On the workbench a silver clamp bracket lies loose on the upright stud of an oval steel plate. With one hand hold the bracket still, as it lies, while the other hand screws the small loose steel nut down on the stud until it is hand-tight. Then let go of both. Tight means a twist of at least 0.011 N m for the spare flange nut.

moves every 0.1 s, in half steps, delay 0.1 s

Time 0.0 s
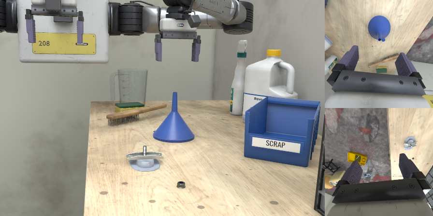C511 R438502452500600500598500520094e357467456 L509514495500600500402500480094e563479556

hold
B500500494
B500500480
B500500466
B500500462
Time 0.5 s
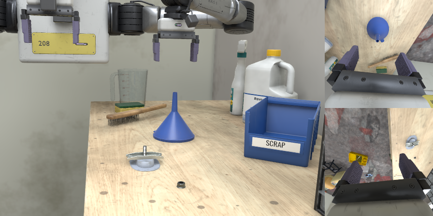C511 R434502451500600500599500517094e354467457 L507514492500600500401500483094e562479553

B500500472
hold
hold
hold
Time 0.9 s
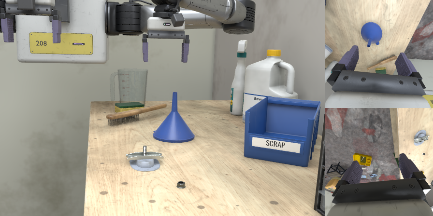C511 R425502449500600500599500510094e345467462 L501514486500600500401500490094e560479540

hold
hold
hold
hold
R510500496502506496460 L502496486500498500460
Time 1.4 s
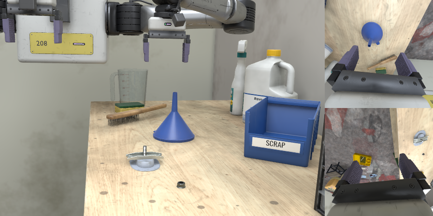C511 R426502450500600500599500510094e346467462 L501514486500600500401500490094e561479541

R522498489502514490460 L503492467500496500460
R535500484505522483460 L505488444500494500460
R542500481505526478500 L507486429500492500500
R546504478507530477460 L507488423500492500460
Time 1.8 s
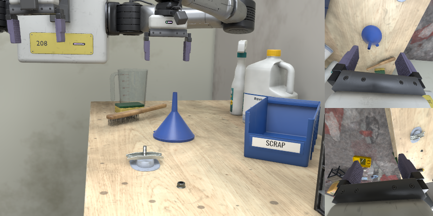C511 R430502448506600502600494501085e347468461 L502512480500600500401500487089e559479537

R545508479509530478467 L507490423498490499460
R544512481509530478500 L507492423498490499464
R544514483512530477500 L508494421500490500500
R542518482512528477500 L508496421500490500500e473490450
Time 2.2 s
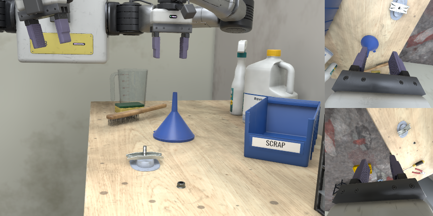C511 R439504444523597504595478479047e351473461 L503510464500600500402500480051e555479526

R542522482513528477500 L507500423498488499500
R541524484515528478500 L507504423498488499500
R540528486515528478500 L507510423500488500500
R538532487517528479500 L507514423498488499500
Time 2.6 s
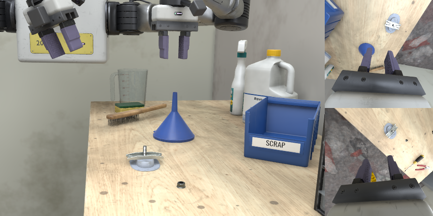C511 R448508440539592508584467457042e353480460 L505510447500600500404500473034e549478515

R535534488517526479500 L507518423498488499500
R534538490519526480500 L508526428498486499500
R534540490519526480500e505544504 L507532429498486499500
R533544492522524479500e507546505 L506540433500486500500e459508457
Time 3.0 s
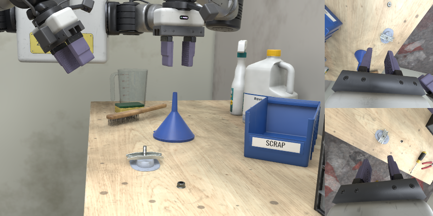C511 R456515438554583510569463438042e355490461 L507513432500600500407500464034e541479505

R532548491524522479500 L507546436500484500500
R531552493524522479500 L506552442498484499500
R530554495524522479500 L505560450499484497500
R528558496525522480500 L504568458499486497500
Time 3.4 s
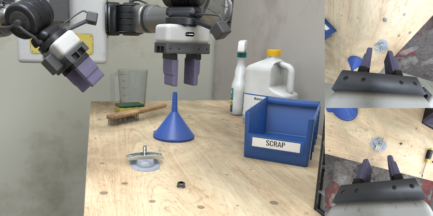C511 R463525436567573513552466422042e357500462 L508522418499600500411500454034e533482496

R528560496527520481500 L502572462498486499500
R527566498527520481500 L504574469500486500500
R526568500527518481500 L503574476500486500500
R524572499527518481500 L502578484498486499500
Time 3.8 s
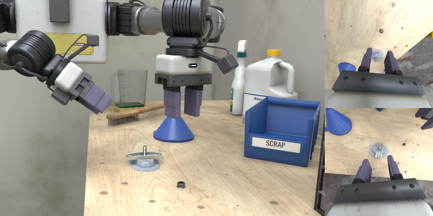C511 R469538435579560515535477409042e360514466 L509537410500600500417500445034e525489490

R522574500529516482500 L501576487498488499500
R519568501526512483500e526554532 L501568492500490500500e480526492
R517558500521510485500 L500556496500492500500
R511542500515508489500 L502540496498494499500
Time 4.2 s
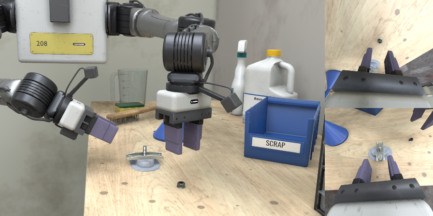C511 R473553435587546517522492403042e365528473 L509552408500600500422500438034e520496488

R506528500511506494500 L500528500
R502516501 L500514500500498500500
hold
R501500498500500500500
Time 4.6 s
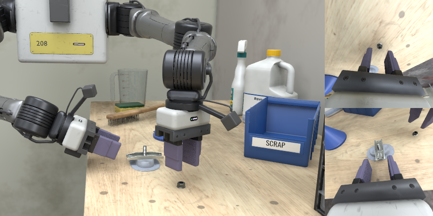C511 R475559436590539516518500402042e368533477 L510559407500600500424500435034e518499487

L500500500
hold
hold
hold
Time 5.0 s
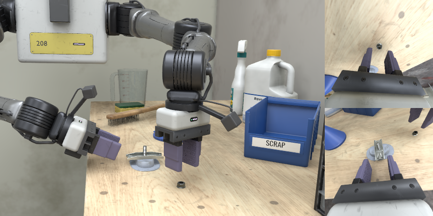C511 R475560435590539516518500402042e368533477 L509559407500600500424500435034e518499487

R506502500500498500493 L500508500500498500493
R513506501 L500516500
R519510501 L498526499500498500500
R523514503500498500500 L498530499500498500500
R523514503 L497532501
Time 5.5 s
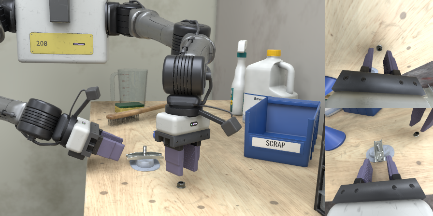C511 R477561435590539517519500402035e371533477 L509562407500600500425500434027e517501487

R520510504500498500500 L499526502
R514506503 L502520501
R508504501 L501512498
R504502500
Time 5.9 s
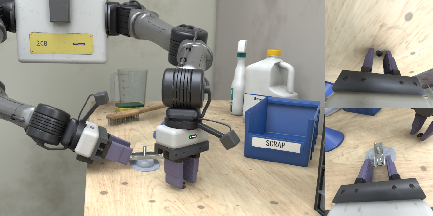C511 R481563436590539519520500402035e377532479 L509567407500600500425500434027e515504487

L498502499
hold
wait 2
R501502498500500500495 L500502500500498500495
R503504499 L501504498
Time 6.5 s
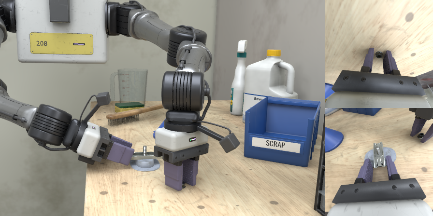C511 R482563436590539519520500402035e378532479 L509568407500600500425500434027e515504487

hold
L500500500500500500495
R498500499500500500495 L500500500
L500500500500500500495
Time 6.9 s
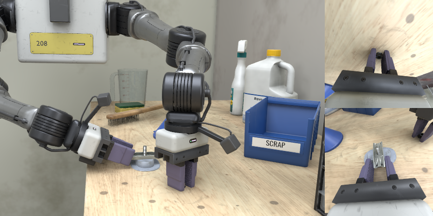C511 R482564436590539519520500402030e379532479 L509569407500600500426500433017e514504486

R500500500500500500495
L500500500500500500496
R500500500500500500495 L500500500
L500500500500500500496
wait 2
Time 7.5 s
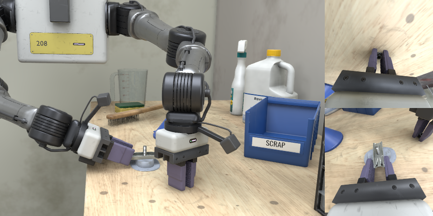C511 R482564436590539519520500402026e378532479 L509569407500600500426500433013e514504486

L499482502
L497460503
L493438512500498500500
L487426523e547460521
